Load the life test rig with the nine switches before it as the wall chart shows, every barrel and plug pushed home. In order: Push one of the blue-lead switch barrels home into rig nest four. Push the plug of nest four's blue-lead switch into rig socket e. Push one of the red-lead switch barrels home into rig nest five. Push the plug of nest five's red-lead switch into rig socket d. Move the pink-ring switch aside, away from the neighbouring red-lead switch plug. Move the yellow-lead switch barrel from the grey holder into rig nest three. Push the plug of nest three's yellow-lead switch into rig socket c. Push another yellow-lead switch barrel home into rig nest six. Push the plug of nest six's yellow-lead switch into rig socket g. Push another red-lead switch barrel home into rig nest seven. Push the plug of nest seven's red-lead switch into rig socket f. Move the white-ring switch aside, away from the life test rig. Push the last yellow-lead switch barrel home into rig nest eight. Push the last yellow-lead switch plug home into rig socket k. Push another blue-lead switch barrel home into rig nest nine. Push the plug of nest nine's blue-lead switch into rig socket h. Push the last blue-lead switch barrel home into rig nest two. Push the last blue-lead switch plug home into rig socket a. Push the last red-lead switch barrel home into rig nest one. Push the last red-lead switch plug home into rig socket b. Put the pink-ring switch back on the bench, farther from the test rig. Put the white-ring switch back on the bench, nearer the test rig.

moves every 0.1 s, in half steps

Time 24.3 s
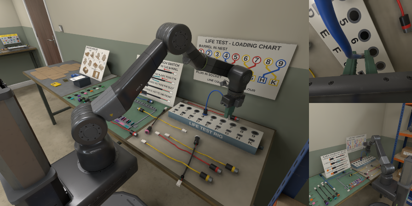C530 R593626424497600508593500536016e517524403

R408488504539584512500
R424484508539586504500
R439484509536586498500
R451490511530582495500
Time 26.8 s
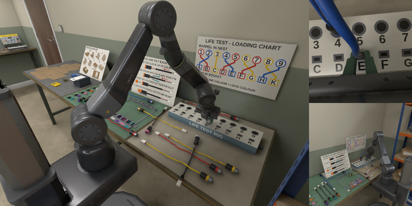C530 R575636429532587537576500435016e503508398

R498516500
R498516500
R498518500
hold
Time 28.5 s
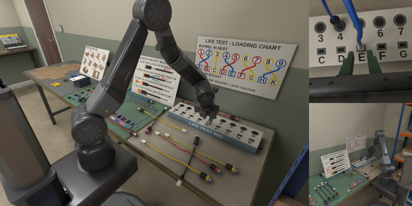C530 R570629424532587537576500435027e497502394

R460426464496490502536
R463422488487472509500
R467420508475456513500
R474432517467448514500
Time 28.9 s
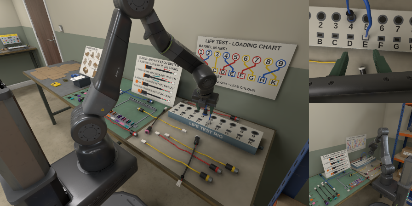C530 R563612421520592533587499450062e484493388

R481448514467448512500
R492470505473462507500
R500488498480478502500
R500498498488490501500
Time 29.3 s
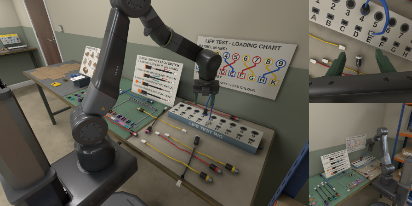C530 R561605422508598518597497477063e483494391

hold
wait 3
R498500498
hold
R498500498
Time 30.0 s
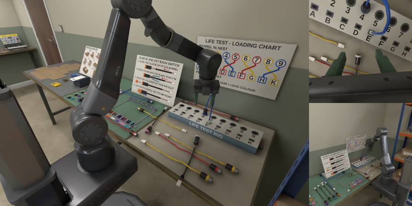C530 R561605422507598516598497478063e484494392

hold
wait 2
B500497500
B500488500
B500475500
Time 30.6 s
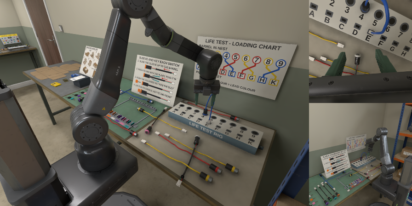C530 R562605421507599516598496478063e485494391

B500462500
B501451500
B501443500
B501438501
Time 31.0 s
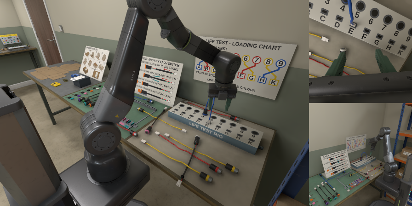C530 R577605408507599516598496478063e500494378

B500437501
B500439500
B500443500
B501450500
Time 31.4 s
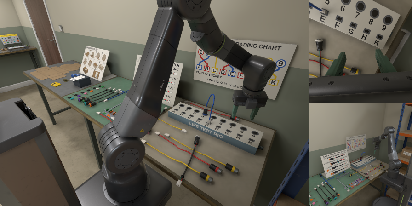C530 R597605391507598516598497479063e520494361

B501460500
B500473500
B500486500
hold
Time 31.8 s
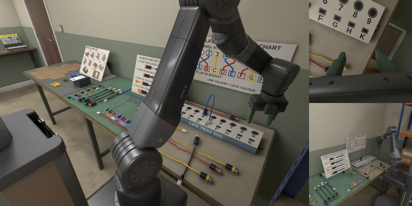C530 R607605383507598516598497479063e530494353

hold
hold
hold
hold
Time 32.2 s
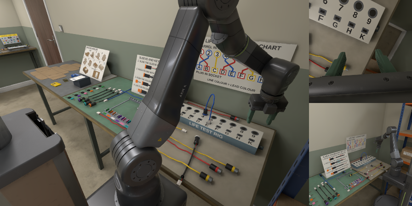C530 R607605383507598516598497479063e530494353

hold
R498500500
R499504508494494501500
R500512520486486501500
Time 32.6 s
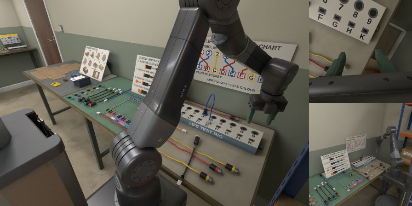C530 R607606384506599513598496482063e530494354

R502522542476474501500
R505528564468462499500
R505532588460450498500
R503532604455444493500
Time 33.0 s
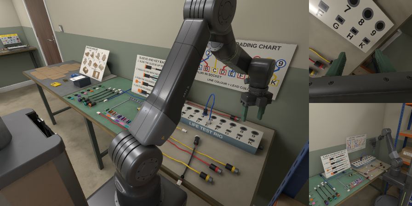C530 R609613400506599489599495514063e536502368

R502532612454440487500
R502530614458440482500
R502532616462440480500
R503532618465440476500
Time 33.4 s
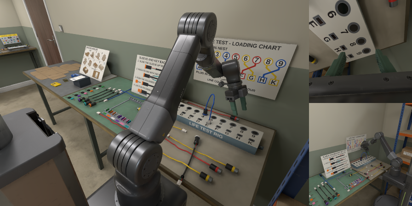C530 R609620425529590467582494557063e535516390

R502536616469440471500
R502540614475442469500
R502544598481450472500
R502544574488460477500
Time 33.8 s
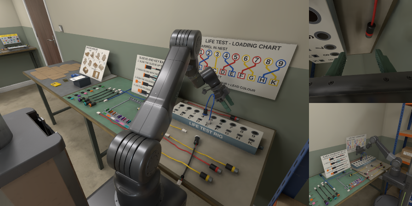C530 R610629448560574469552494585063e530530407

R504538542495476487500
R504528516499490494500
R504514502500496498500
hold
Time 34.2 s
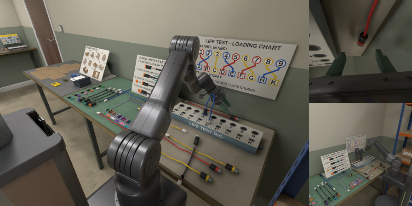C530 R610634452565570472545494589063e530535411

hold
R500498498
hold
hold
R502498498
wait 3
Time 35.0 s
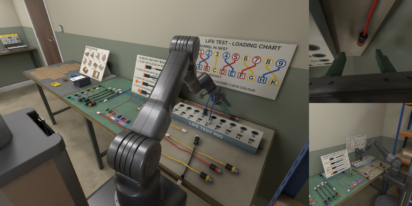C530 R611634452565571472545494589063e530536411

R499504494502510500516
R501510490502520500500
R503516490500528500500
R503520488500528500500
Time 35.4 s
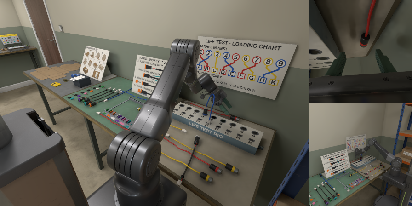C530 R611636451561571465556493583070e531540413

R503522488500522500500
R507520487500516498500
R511526487
R515532486500504500500
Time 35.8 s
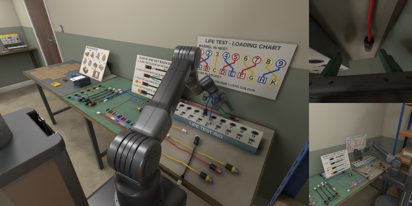C530 R613641449557570458565493575079e534546415

R515530486
R513522489
R507516491
R505512493
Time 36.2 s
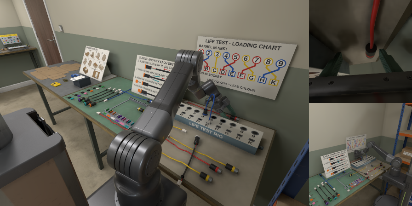C530 R615647447556571457566493575079e536550415

hold
hold
R500498498500500500460
R500498498500500500460
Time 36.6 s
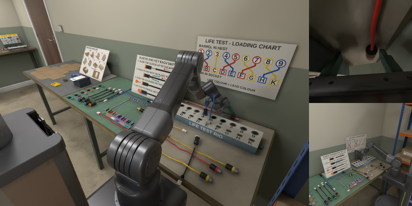C530 R616648446556570457566493575079e537551415

R500498498500500500460
R498498498500500500460
R498498498500500500460
R500498498500500500461
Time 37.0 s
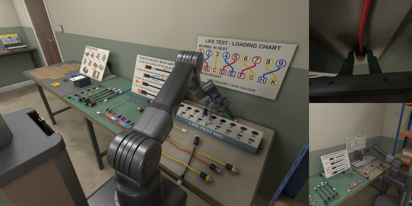C530 R616648446556570457566493575023e537551415

hold
hold
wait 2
R498490498
R498480498502500500500
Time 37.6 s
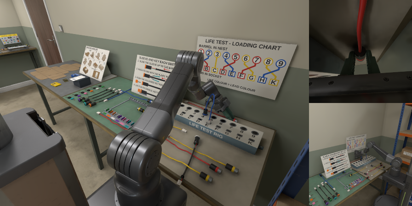C530 R616647446556570457566493575022e537550415

R497462494502502502500
R495448487504506504500
R489436475507512507500
R486430465511518511500
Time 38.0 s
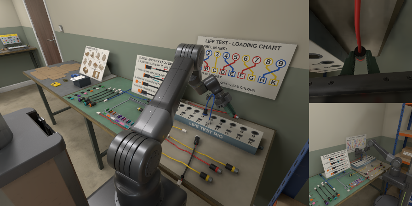C530 R615637444552573457569492572022e536542412

R480428460518528516500
R474428461522534522500
R470432467524532522500
R469436475524526518500
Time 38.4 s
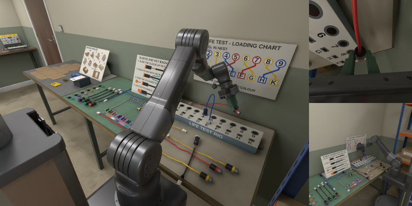C530 R610622436533586460584493554022e535527402

R466432484522520514500
R465424492519516512500
R462410502519510512500
R461396510519504512500
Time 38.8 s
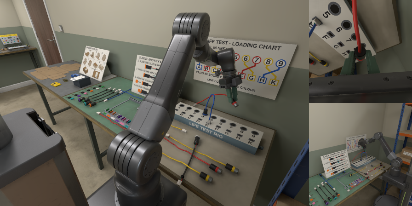C530 R602606434520594471590494543022e530514392

R463386516521502512500
R465382516523500512500
R473380513524498514500
R479380508524496514500
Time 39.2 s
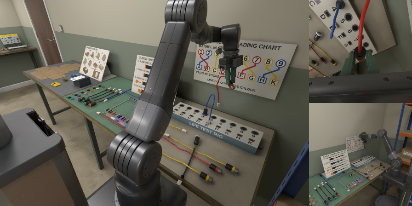C530 R595581438511598487591495542022e524504382

R485386506523498512500
R486396501523498512500
R484416502519498510500
R482434504515498508500
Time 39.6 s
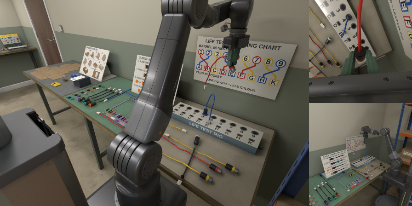C530 R592560439503600503590496543022e521498375

R481456506513498507500
R478478504511498505500
R476502505
R477522507502500502500
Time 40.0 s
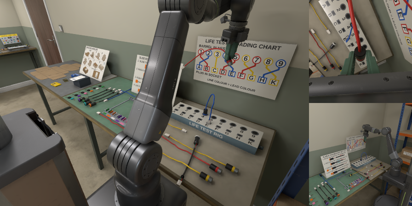C530 R588554440500599510590496544022e519496372

R481548508
R485568506498500500500
R490588503496500498500
R494602503496500496500
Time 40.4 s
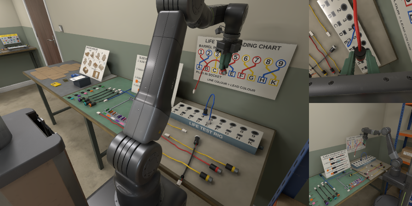C530 R585569442499600509590497543022e518497373

R498612498500500498500
R501610494504500502500
R503598492513500505500
R503584494519500508500
